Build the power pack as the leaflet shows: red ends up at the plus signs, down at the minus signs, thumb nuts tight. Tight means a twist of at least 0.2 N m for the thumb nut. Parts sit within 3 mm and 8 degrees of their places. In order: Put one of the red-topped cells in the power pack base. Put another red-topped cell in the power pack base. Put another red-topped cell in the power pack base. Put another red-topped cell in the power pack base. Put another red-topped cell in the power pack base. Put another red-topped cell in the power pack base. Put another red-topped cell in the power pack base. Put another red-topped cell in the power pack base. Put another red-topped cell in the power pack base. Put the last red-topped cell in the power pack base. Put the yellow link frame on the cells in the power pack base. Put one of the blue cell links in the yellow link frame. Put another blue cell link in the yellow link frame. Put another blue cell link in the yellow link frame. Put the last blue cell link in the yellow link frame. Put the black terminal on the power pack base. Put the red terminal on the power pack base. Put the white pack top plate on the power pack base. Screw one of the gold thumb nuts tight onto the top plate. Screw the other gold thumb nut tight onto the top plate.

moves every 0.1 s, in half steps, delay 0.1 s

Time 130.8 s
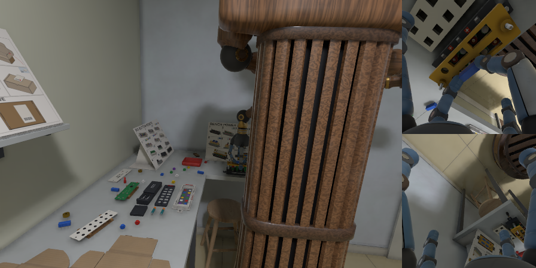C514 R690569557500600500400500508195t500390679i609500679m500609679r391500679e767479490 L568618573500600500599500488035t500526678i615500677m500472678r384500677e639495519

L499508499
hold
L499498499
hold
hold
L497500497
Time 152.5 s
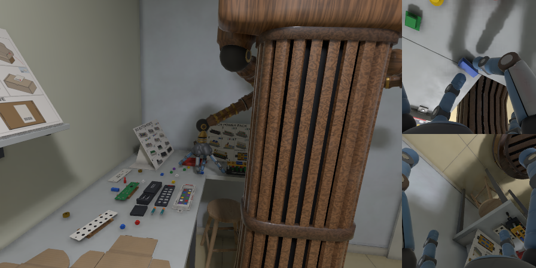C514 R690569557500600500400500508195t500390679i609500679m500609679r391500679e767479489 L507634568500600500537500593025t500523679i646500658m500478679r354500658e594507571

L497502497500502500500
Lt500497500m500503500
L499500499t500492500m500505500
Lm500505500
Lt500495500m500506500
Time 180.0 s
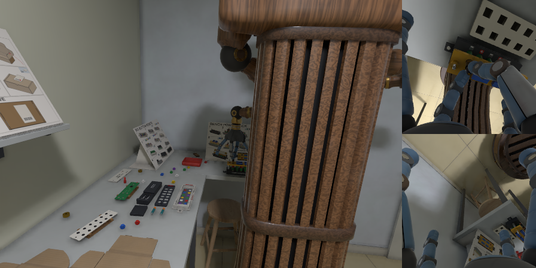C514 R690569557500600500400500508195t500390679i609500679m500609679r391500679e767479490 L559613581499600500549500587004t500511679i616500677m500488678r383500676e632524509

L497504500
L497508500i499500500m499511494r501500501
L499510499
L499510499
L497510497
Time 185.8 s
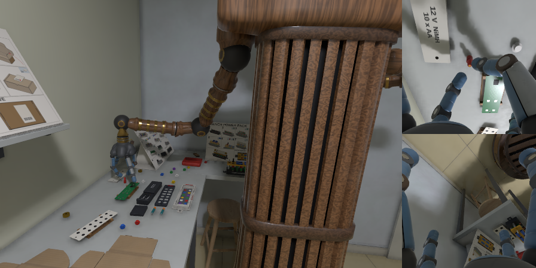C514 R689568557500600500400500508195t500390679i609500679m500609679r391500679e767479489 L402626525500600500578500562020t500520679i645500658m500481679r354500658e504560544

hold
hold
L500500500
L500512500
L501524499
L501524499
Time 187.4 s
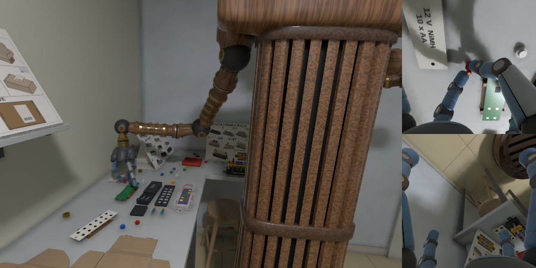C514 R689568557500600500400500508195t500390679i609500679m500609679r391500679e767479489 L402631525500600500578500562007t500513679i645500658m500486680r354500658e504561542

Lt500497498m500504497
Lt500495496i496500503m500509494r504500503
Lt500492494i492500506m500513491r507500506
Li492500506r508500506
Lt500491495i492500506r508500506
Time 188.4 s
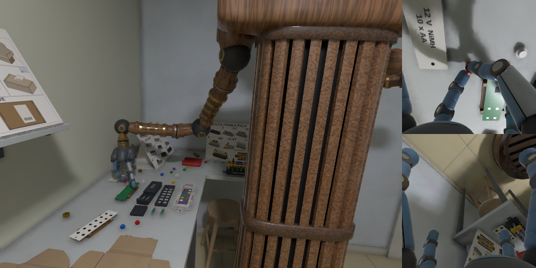C514 R689568557500600500400500508195t500390679i609500679m500609679r391500679e767479489 L402631525500600500578500562004t500512679i628500670m500488679r372500670e504561542

L501456499i492500504r509500505
L501440499i491500504r507500504
L509432502
L537440510r504500501e526494521
L567454518e559504519
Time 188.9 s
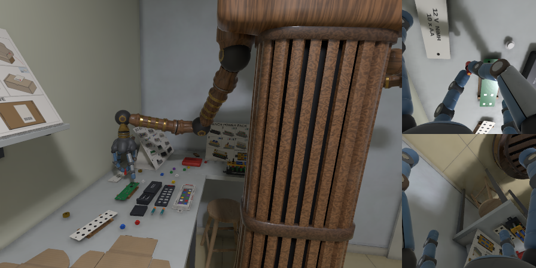C514 R689568557500600500400500508195t500390679i609500679m500609679r391500679e767479489 L404617526500600500578500562004t500511679i616500676m500488679r382500676e505560545

L590468526
L602480528e594514507
L602488528e596490531
L602494528e596458561
L603498529e600436575
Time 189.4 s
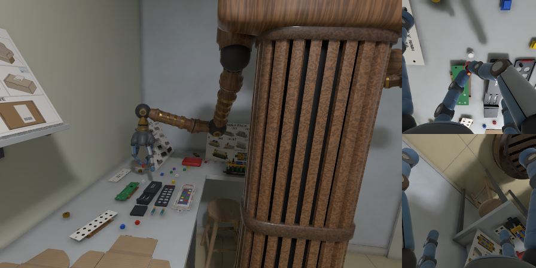C514 R690569557500600500400500508195t500390679i609500679m500609679r391500679e767479489 L426611533498600501578501562004t500511679i615500677m500488679r385500677e527561550

L605502531e604446552
L608502531e610468519
L606500529e610476501
L606500529
L605502531
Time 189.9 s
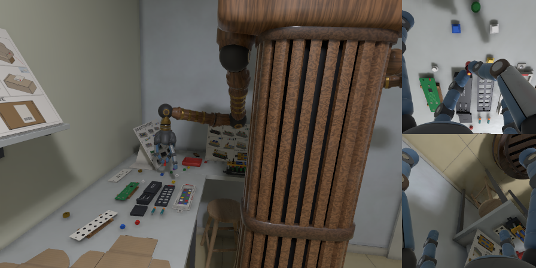C514 R690569557500600500400500508195t500390679i609500679m500609679r391500679e767479489 L458610543499600501578501562004t500511679i615500677m500488679r385500677e557550560

L605502531
L603500529
L603500529
L603502529
L603500529
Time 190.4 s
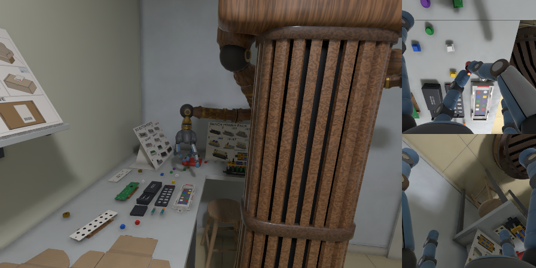C514 R690569557500600500400500508195t500390679i609500679m500609679r391500679e767479489 L486611552499600500578500562004t500511679i615500677m500488679r384500677e587539555

L603500529
L603500529
L603500529
L602500531e580446443
L602500531e572462428
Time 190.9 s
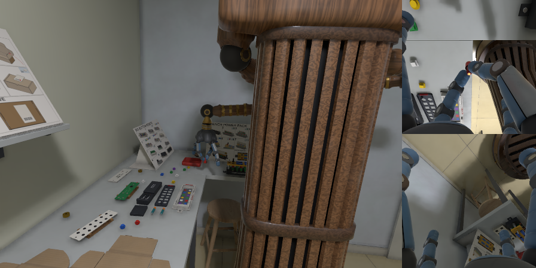C514 R690569557500600500400500508195t500390679i609500679m500609679r391500679e767479490 L512611560500600500578500562004t500511679i615500677m500488679r385500677e613524544

L603498529e565460429
L602498528e558450439
L602500528e550446445
L599502528e544446449
L586502525e534456457
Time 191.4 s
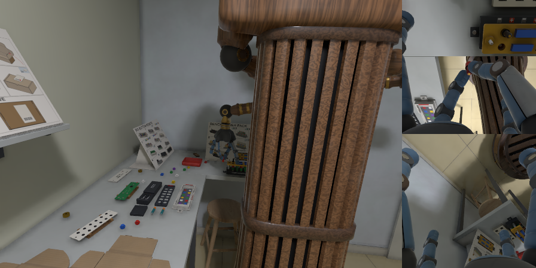C514 R690569556500600500400500508195t500390679i609500679m500609679r391500679e767479490 L541611568500600500578500562004t500511679i615500677m500488679r385500677e631511526

L569504520e523472466
L544508514
L524512506
L510508501
hold
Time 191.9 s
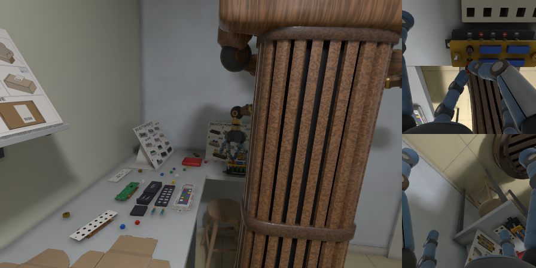C514 R690569557500600500400500508195t500390679i609500679m500609679r391500679e767479490 L558613574500600500578500562004t500511679i615500677m500488679r384500677e637505518

hold
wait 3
L496500499
hold
hold
L497498497
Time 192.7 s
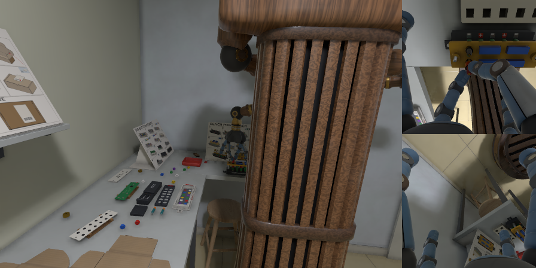C514 R690569557500600500400500508195t500390679i609500679m500609679r391500679e767479490 L558613574500600500578500562004t500511679i615500677m500488679r384500677e637505518

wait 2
L499500499
L499502499
L499506499
L499510499
L499510499
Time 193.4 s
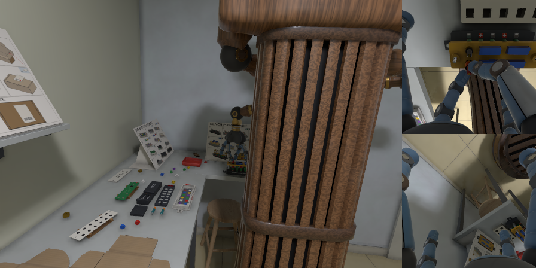C514 R690569557500600500400500508195t500390679i609500679m500609679r391500679e767479490 L558614574500600500578500562004t500511679i615500677m500488679r384500677e637505518

L498510496
L498510496
L497508497
hold
hold
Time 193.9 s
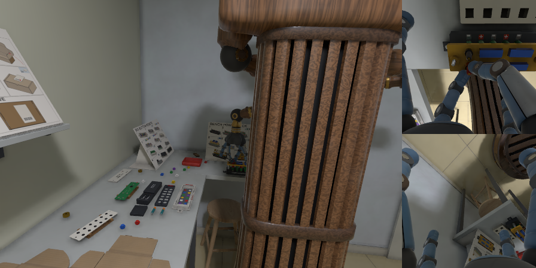C514 R690569557500600500400500508195t500390679i609500679m500609679r391500679e767479490 L558617574500600500578500562004t500511679i615500677m500488679r384500677e636507518

hold
Lt500495498m500506497
L499498499500498500500t500499500m500501500
Lt500501500m500499500
Lt500502499m500499499
Lt500502499m500498499
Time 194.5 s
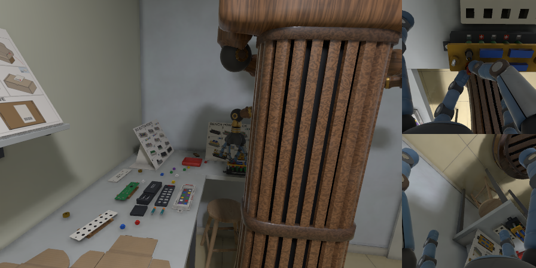C514 R690569557500600500400500508195t500390679i609500679m500609679r391500679e767479490 L558617574500600500578500563006t500513680i615500677m500487680r384500677e636507518

L499496499t500502500
L499484499t500502500i502500499m500498500r498500499
L496472499i514500493r486500493
L487472496i517500491r483500491
L476480494i520500488r480500488
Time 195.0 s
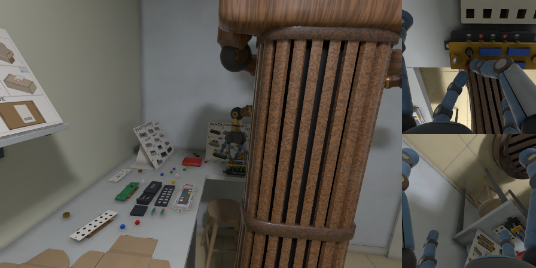C514 R690569557500600500400500508195t500390679i609500679m500609679r391500679e767479490 L558613574500600500578500563011t500516679i620500675m500484679r380500675e637505518

L453482492i517500488r483500488
L427482488i512500491r488500491
L409482487i507500494r493500494
L400482485
L400482485
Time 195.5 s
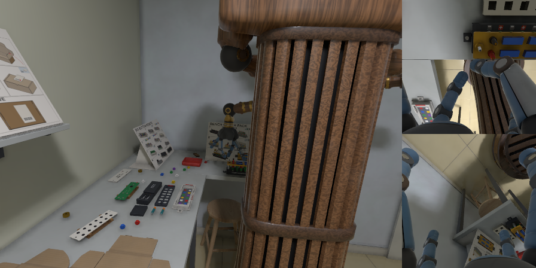C514 R690569557500600500400500508195t500390679i609500679m500609679r391500679e767479490 L543608571500600500578500563012t500516679i644500659m500484679r356500659e632508527

L403482484i501500499r499500499
L416486485
L430488487
L450490489
L469494493
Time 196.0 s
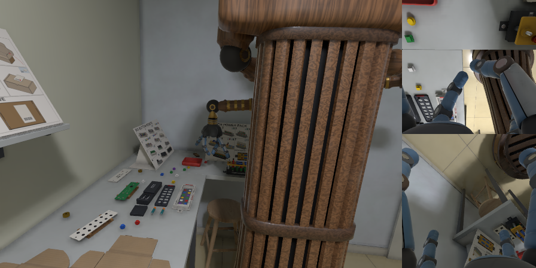C514 R690569557500600500400500508195t500390679i609500679m500609679r391500679e767479489 L520604568500600500578500563012t500516679i646500658m500484679r354500657e619517543

L483496495
hold
hold
hold
Lt500505502i499500501m500495502r501500501
Lt500527508i490500508m500472508r510500508
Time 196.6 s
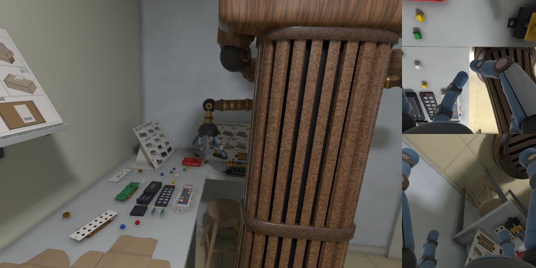C514 R690569556500600500400500508195t500390679i609500679m500609679r391500679e767479489 L516603567500600500578500563012t500516679i646500658m500484679r354500657e616519545

Lt500556509i478500515m500439508r522500515
Lt500568502i470500518m500425501r530500518
Lt500561493i474500513m500435492r526500513
Lt500539491
Lt500519494
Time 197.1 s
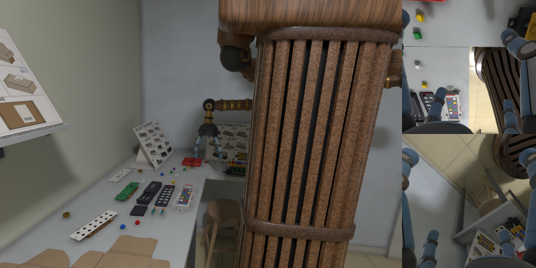C514 R690569557500600500400500508195t500390679i609500679m500609679r391500679e767479490 L516603567500600500578500563164t500592685i616500676m500408685r384500676e616519545

Lm500494498r502500501
hold
hold
L477500495500508500500t500489500i493500501m500506500r507500501
L453500492500516500500t500487500i488500500m500511500r512500500
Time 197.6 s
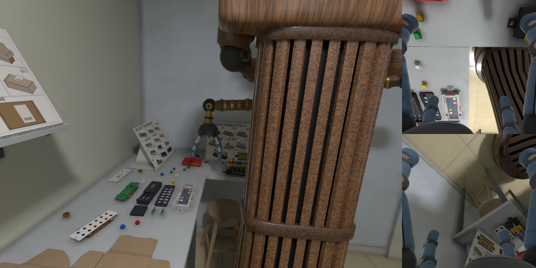C514 R690569557500600500400500508195t500390679i609500679m500609679r391500679e767479490 L516603567500600500578500563195t500611679i610500678m500390679r390500679e616519545

L426500489501524499500t500489500i488500500m500511500r512500500
L406500487501532499500t500493499i489500499m500510499r510500499
L396502483500536500500t500495500i488500500m500510500r511500500
L394502482500538500500t500496500i488500500m500511500r512500500
L393500483501538499500t500494500i487500500m500512500r512500500
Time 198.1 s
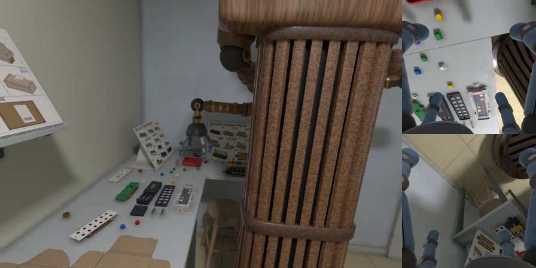C514 R690569557500600500400500508195t500390679i609500679m500609679r391500679e767479490 L496603564500600500591500541167t500594679i591500679m500407679r408500679e598533553

L393500483503538500500t500493500i488500500m500511500r512500500
L393500481501536501500t500492500i488500500m500511500r512500500e400526536
L394500482501536501500t500492500i488500500m500511500r512500500e401508543
L393500483501538501500t500491500i488500500m500512500r512500500e399496545
L393500483501538501500t500491500i488500500m500512500r512500500e398504531
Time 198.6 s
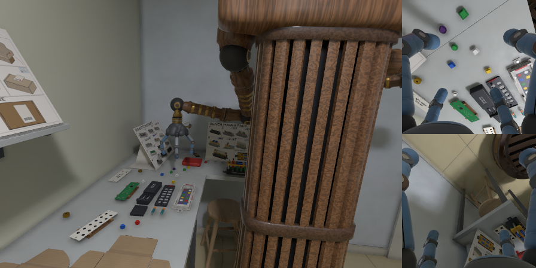C514 R690568556500600500400500508195t500390679i609500679m500609679r391500679e767479489 L467603560501600500600499506138t500583679i572500679m500425679r427500679e569544561

L393500483501536501500t500490500i488500500m500512500r512500500e399512516
L393502483500536503500t500490500i495500500m500511500r505500500e399496521
L393500483501538501500t500489500i496500500m500505500r505500500e399492519
L393498486503538503500t500488500m500504500e400502503
L393500483502538504500t500499500i497500500m500504500r503500500e402510489
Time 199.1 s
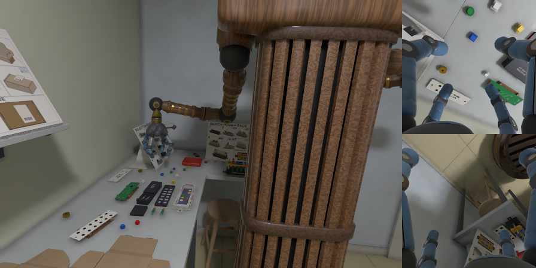C514 R690569556500600500400500508195t500390679i609500679m500609679r391500679e767479489 L438603555502600500595498470106t500567679i559500679m500441679r440500679e539544568

L393502483500538503500t500497499i492500498m500509498r509500498e403508484
L395508485501536501500t500495500i499500500m500501500r501500500e403504482
L396514486503536503500t500495499i498500499m500503499r503500499e408500479
L399526486502536504500t500499500i503500501m500496501r496500501e414500475
L405540486502534504500t500499500e421500471
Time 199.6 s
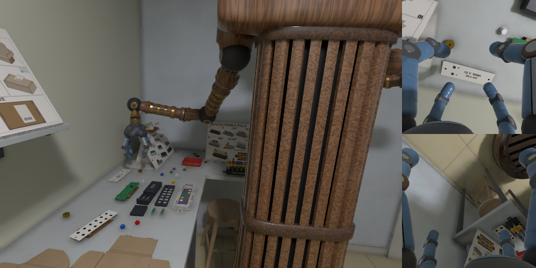C514 R689568557500600500400500508195t500390679i609500679m500609679r391500679e767479489 L412605551502600499581498441092t500558679i554500678m500446679r446500678e510545563

L417556489503528503500
L432568492503524503500r499500500
L456572495503516506500i501500500
L476568497503508506500
L490550502
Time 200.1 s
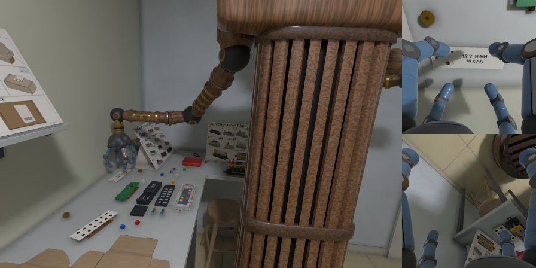C514 R689568556500600500400500508195t500390679i609500679m500609679r391500679e767479489 L389621547502600499560498420093t500557679i556500679m500444679r443500679e491547553

L499530501
L500512503
L500502503
hold
hold
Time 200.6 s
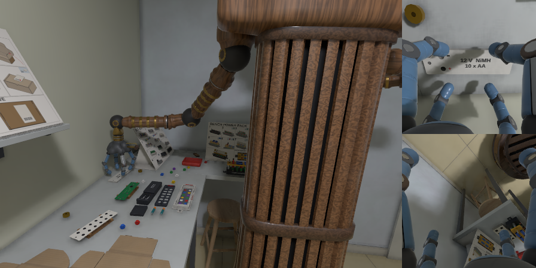C514 R689568557500600500400500508195t500390679i609500679m500609679r391500679e767479489 L388629547501600500559500419093t500557679i557500679m500444679r443500679e490549550

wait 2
L501498499
hold
L503498497
hold
L501498499
hold
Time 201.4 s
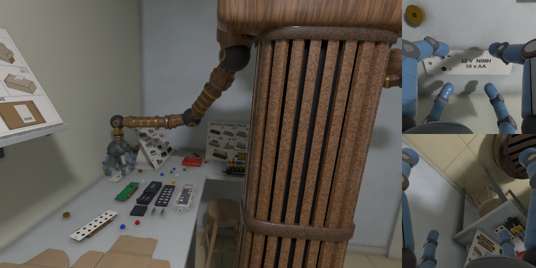C514 R689568557500600500400500508195t500390679i609500679m500609679r391500679e767479489 L388629547500600500559500419093t500557679i557500679m500444679r443500679e491549551

L500508500
L501524501
L501530499
L501528499
L501518499
hold
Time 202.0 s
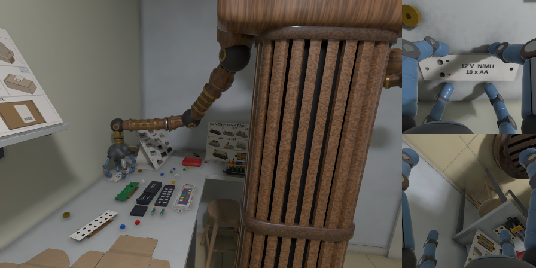C514 R689568557500600500400500508195t500390679i609500679m500609679r391500679e767479489 L388635548501600500559500420093t500557679i557500679m500444679r443500679e490550549

L501502499
hold
Lt500495500i495500500m500505500r504500500
hold
Lt500495500i495500500m500505500r505500500
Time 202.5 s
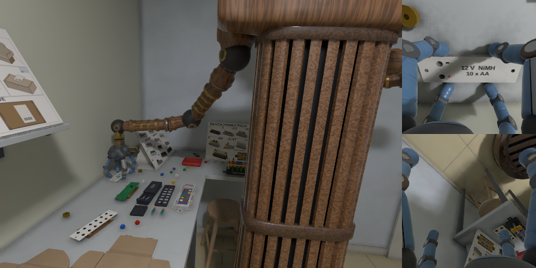C514 R689568557500600500400500508195t500390679i609500679m500609679r391500679e767479489 L388636548500600500559500420092t500555679i556500679m500444679r444500679e491550549

Lt500499500i498500500r502500500
Lt500497499i495500499m500505499r505500499
Lm500505499
L501502496499496499500m500505499
L501502496499488499500t500498500
L501502493500480500500
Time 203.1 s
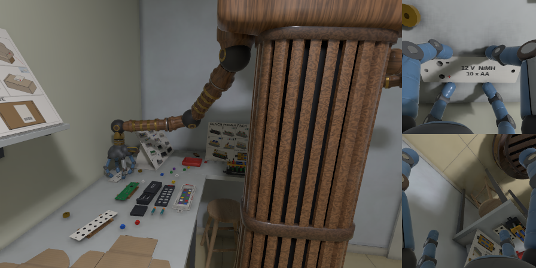C514 R689568557500600500400500508195t500390679i609500679m500609679r391500679e767479489 L388636548500600500561500421081t500550678i550501678m500449678r449500678e491550549

L502502491500472500500
L502502489499466499500i497498500m500502500r503502500
L502502489499462499500
L502502489500462500500
L501502490500462500500m500501500
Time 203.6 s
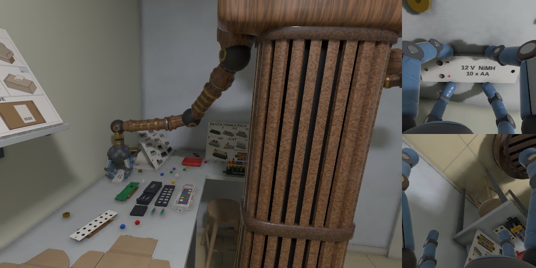C514 R690568557500600500400500508195t500390679i609500679m500609679r391500679e767479489 L389636546500600500581500442079t500550678i550501679m500451678r449499678e491549550

L501502490500462500500i498497500r502503500
L502502489500462500500m501500500r501502500
L502502489500462500500t500501500i499498500m501499500e499488513
L502502489500462500500r500502500
L504502490499462499500
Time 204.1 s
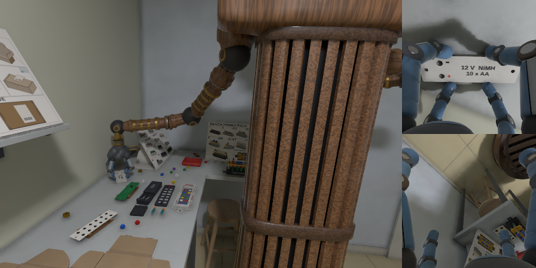C514 R689569557500600500400500508195t500390679i609500679m500609679r391500679e767479489 L389636544500600501596500473080t500550678i550501679m500450679r449499678e491547552

L504502490499462499500t500498500i497498499m501502500r502502500
L502502489500462500500
L502502489500462500500i497498499r503502499
L502502489500462500500
L502502491500464500500t500499500i498498500m501501500r501502500e496486510
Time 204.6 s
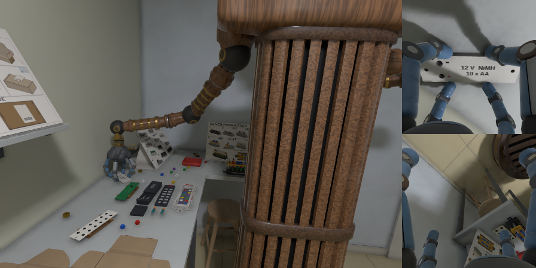C514 R689568557500600500400500508195t500390679i609500679m500609679r391500679e767479489 L389636541500600500600500508080t500550679i550500678m500450679r449500678e490545554

L502502491499466499500t500500499i499498500r500502500
L502502491499470499500m501500500
L502502491500476500500t500501500i499499500m500499500r500501500
L501502493500484500500t500499500i497498499m500501499r502501499
L501502496500490500500t500498500m500502499
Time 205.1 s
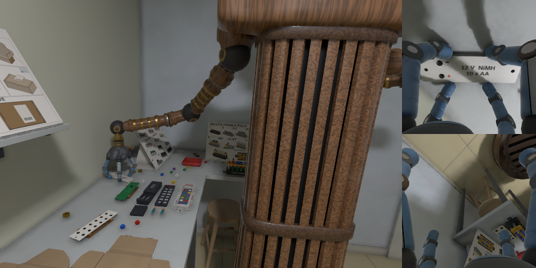C514 R689569557500600500400500508195t500390679i609500679m500609679r391500679e767479489 L390636540500600500594500534081t500551678i551501679m500450679r449500678e490542556

Lr502502500
Li497498500
Lm501502500
hold
L500500497
hold
Li496498499r503503499
Li497498499
Lt500499500i498499500m501501500r502501500
Lt500499500i499500500m500501500r500500501
L501502499t500501500i501500500m500499500r499500500
Lt500502500i502500500m500498500r498500500
Lt500503500i503500500m500497500r497500500
Lt500503500i504500500m500497500r496500500
L501494499t500503500i504500500m500496500r496500500
